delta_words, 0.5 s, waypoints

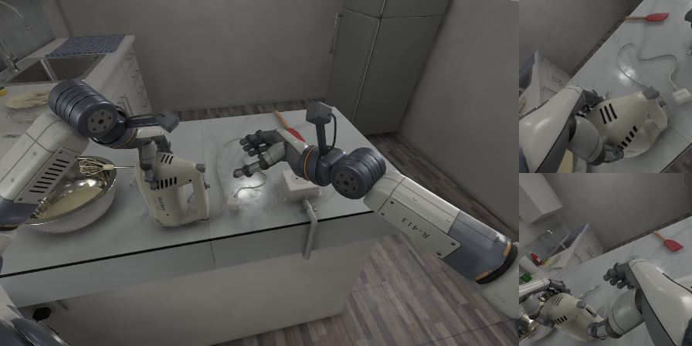R -31 296 398, -90 42 11, 10 -3 99, 75, tips 14 2 124, 21 92 126, 4 92 125, -12 92 122, -27 94 108. L -215 346 417, 0 100 1, -3 1 -100, 70, tips 16 -6 125, 21 -90 125, 4 -91 125, -13 -90 122, -28 -87 109. Camera 508, 0 65 76, 100 0 0

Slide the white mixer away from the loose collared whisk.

R near 1 close 1t500500500i500500500m500501500r500500500l500500500 L down 3 near 1 tipaway 0 close 15t501452488i499527497m500515498r501507500l500500500
